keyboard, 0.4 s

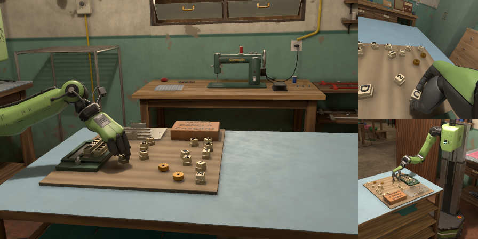R -179 370 948, 22 95 21, 70 0 -71, 14, tips 15 26 124, 15 67 125, 6 44 74, -10 41 65. Base. Camera 407, -1 27 96, 100 3 0

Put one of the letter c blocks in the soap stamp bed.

> d1 r13 w2 k13 q17 j9
